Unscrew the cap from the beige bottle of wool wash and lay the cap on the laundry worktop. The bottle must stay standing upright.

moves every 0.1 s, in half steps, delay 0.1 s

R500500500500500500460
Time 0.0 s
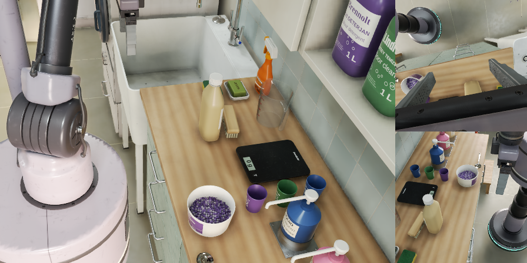C543 R461671518500600500472500596110e447572446

R510504502
R523512507501500498500
R544524514502500496500
R569536522501500494500
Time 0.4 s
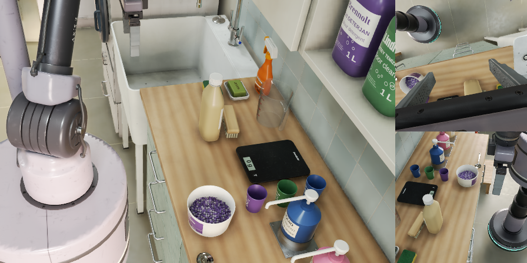C543 R463673519500600500472500596110e448573447

R585542527502500492500
R591546528504500491500
R594548527504500491500
R594548527502498490500
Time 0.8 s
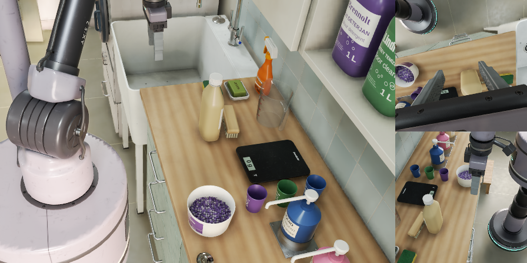C543 R483683525505600501472500596070e456579455

R595548529502498490500
R595548529504500491500
R595548528504500491500
R595548529505500489500
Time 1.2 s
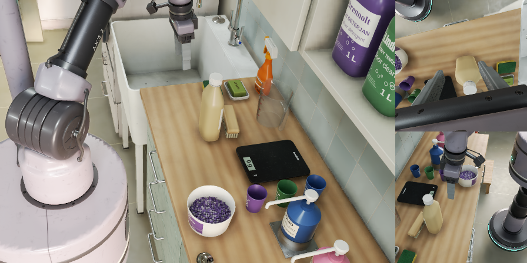C543 R504694532511599503472501596070e465591463

R593548529505500489500
R588544529502498490500
R573536524503498493500
R550526515503500493500
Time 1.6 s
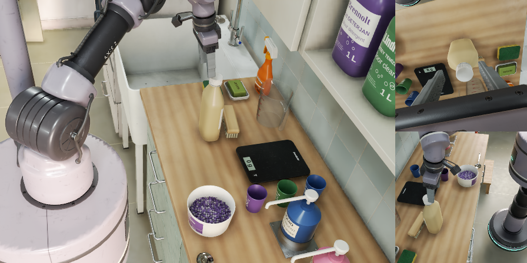C543 R521703537516599504471501596070e475606469

R527512508
R511504505
hold
hold
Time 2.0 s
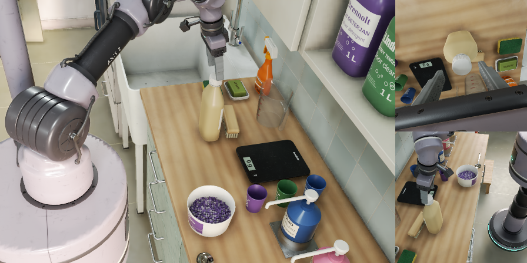C543 R528706539519598505471500596070e478612471

R500502500
R506514501
R514530504
R513540506
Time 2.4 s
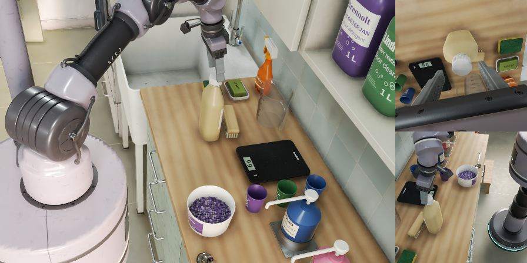C543 R529708540519598505471500596070e479613471

R505542503500500500460
R500528500501500498460
R500512500501500498460
hold
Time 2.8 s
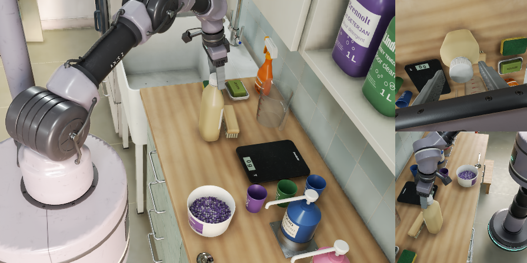C543 R531716540519598505471500596070e480619473

hold
R500500500500500500460
R500500500500500500490
R500500500502500501490
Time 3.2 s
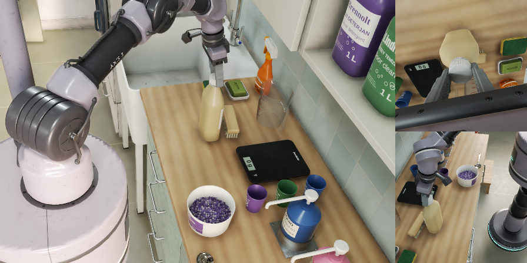C543 R531716540520598505471500596042e480619473

R500500500502500501490
R500500500
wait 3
R496494498
R490490498
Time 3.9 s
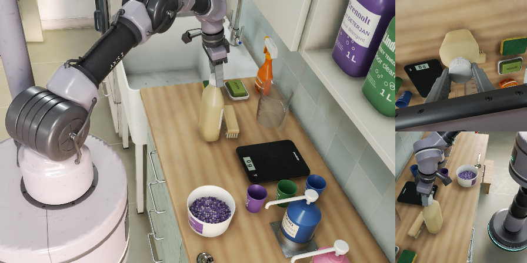C543 R531716540519598506471500596042e480619473

R478486494
R469484492
R468488489
R469494490
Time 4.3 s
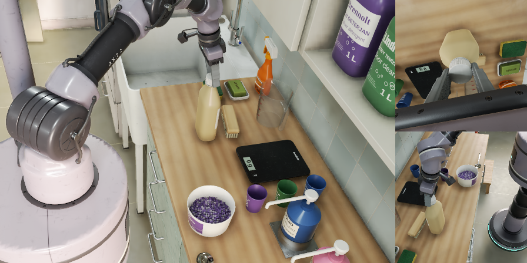C543 R528716540519598506471500596042e478614472

R477496493
R486498496
R493498497
hold
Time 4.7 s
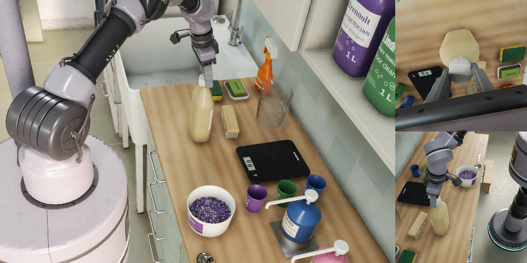C543 R522716538519598506471500596042e476611472

hold
hold
R501502498499500502527
hold
hold
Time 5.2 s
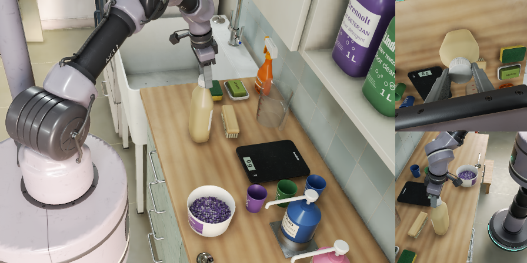C543 R522716538519598506471500596042e476611472

hold
hold
hold
R500500500500506500500
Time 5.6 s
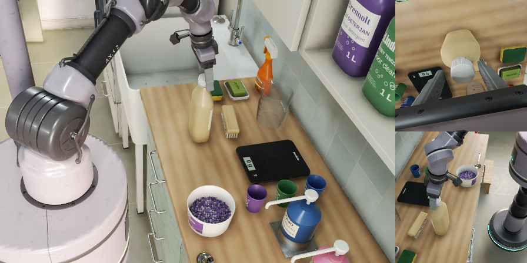C543 R522716538519598506471500596069e476611472

R500498500502518501500
R500496500505534503500
R500492500510554502500
R500490500514568504500
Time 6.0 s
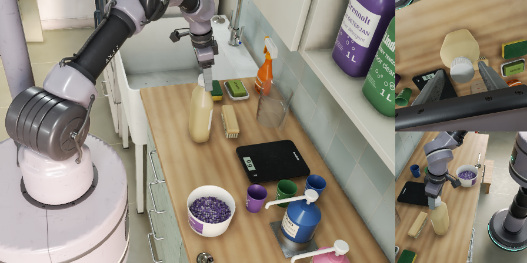C543 R522716538519598505485498599069e476611472

R500490500515574505500
R502490501513578506500
R502490501513578506500
R502490501514578504500
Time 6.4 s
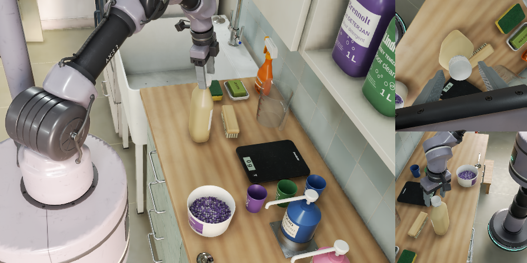C543 R522714538518598505533489594069e476611472

R500490500514578504500
R500488500513578506500
R500488500513578506500
R502490501514578504500
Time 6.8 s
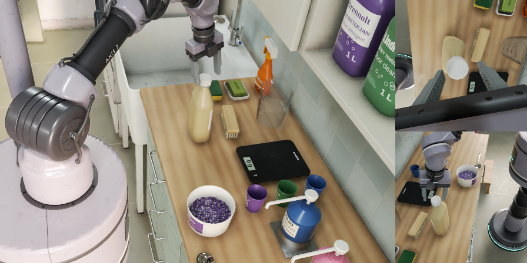C543 R522711538516599505585484549069e476610471

R502490501512578503500
R500490500511576505500
R500492500511572505500
R500492500509560504500
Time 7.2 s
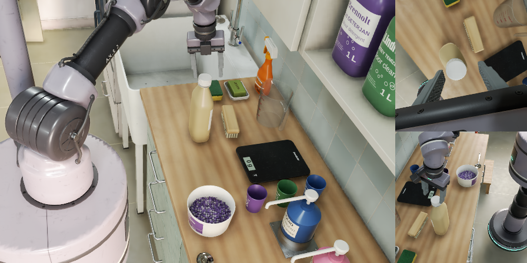C543 R522709538515599504598485491069e477609471

R500494500505542503500
R500496500504524502500
hold
hold
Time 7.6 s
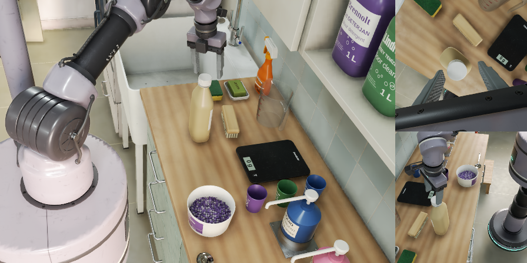C543 R522708538514599505590489457069e477609470

R500502500498500499500
hold
hold
R496514500501500503500
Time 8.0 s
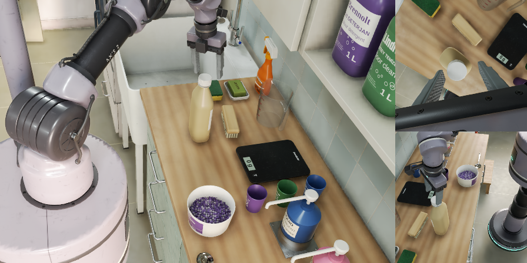C543 R522708538514599504589489456069e477610471

R491528500498500508500
R492536498496500514500
R494536499495500520460
R496524500497500516460
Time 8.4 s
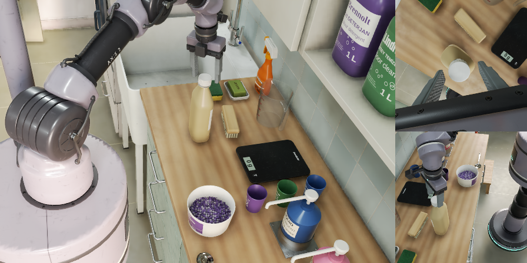C543 R521713538509600502590493456069e479614472

R496512498498500510460
hold
hold
R500500500500500500460
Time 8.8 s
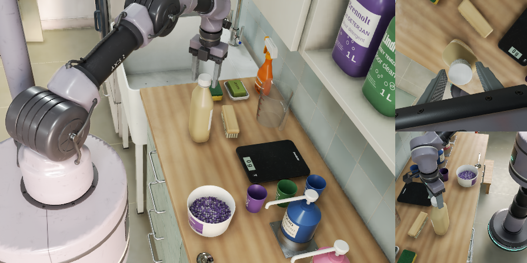C543 R520716537500600500590500456049e481621473

R502500501500500500490
R502500501500500500490
R500500500500500500490
hold
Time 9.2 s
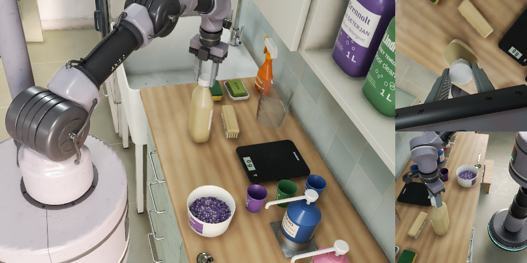C543 R520716537500600500590500456042e481621473

hold
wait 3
R500504500500492500500
R502506501500484500500
R500506500500468500500
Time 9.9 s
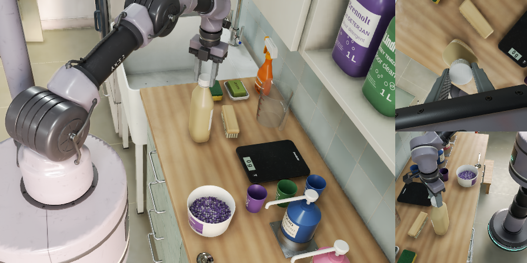C543 R520716537500600500592500460042e481621473

R500506500500448500500
R500506500500428500500
R500506500500412500500
R500506500500402500500
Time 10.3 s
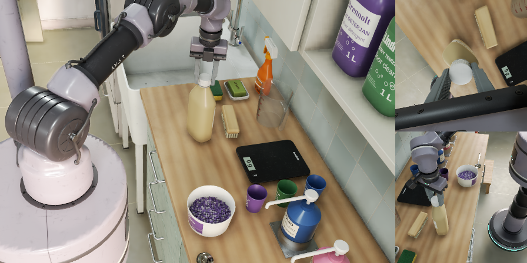C543 R520716537500600500600500504042e481621473

R500506500500396500500
R502506501500394500500
R502504501500396500500
R500504500500396500500
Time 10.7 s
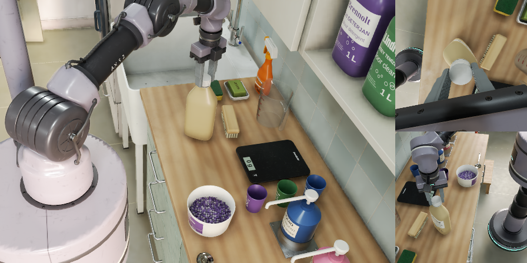C543 R520716537500600500567500574042e481621473

R500504500500394500500
R500504500500394500500
R502504501500394500500
R502502501500394500500
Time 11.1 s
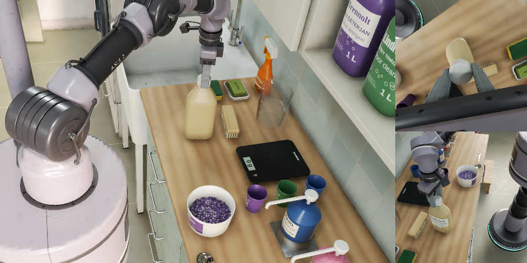C543 R520716537500600500493500600042e481621473

R500502500500394500500
R500502500500394500500
R503502499498394499500
R503502499498394499500
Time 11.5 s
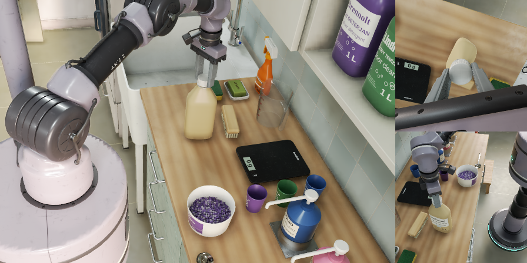C543 R520716538500600501423500563042e481620473

R503502499500394500500
R500502500500394500500
R500502500500394500500
R502500501500396500500
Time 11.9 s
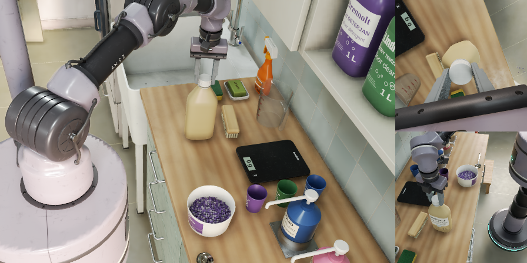C543 R520716537500600500400500497042e481621473

R503500499500396500500
R502500501500394500500
R502498501501394498500
R502498501501396498500
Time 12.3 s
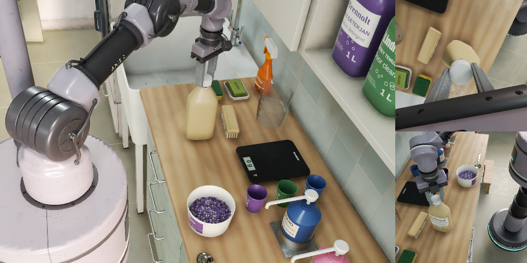C543 R520716537499600500441500419042e482621473

R502498501500398500500
R499496502500408500500
R498496499500420500500
R500488500501442498500
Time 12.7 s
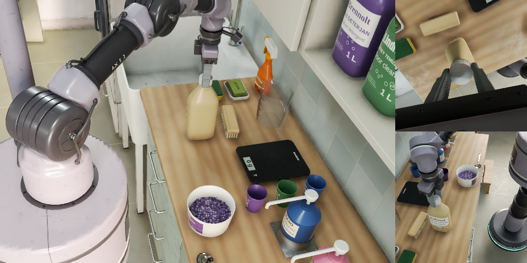C543 R520716537500600500512500401042e481621473

R500480500503464495500
R500464500503482488500
R498456499504494486500
R496454498502500490500
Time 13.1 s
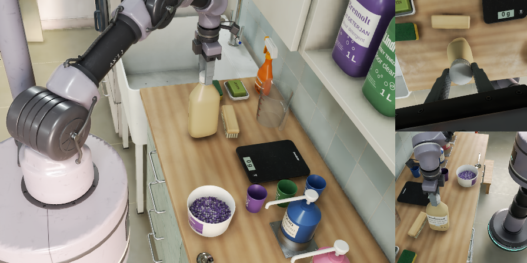C543 R520713538504600501535500406042e480616472

R499466497501500494500
hold
R500492500
hold
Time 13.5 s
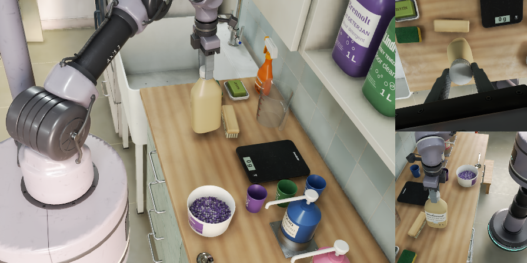C543 R520707537509600502536499407042e477610471

hold
hold
R498494499502514501500
R498498499504530502500
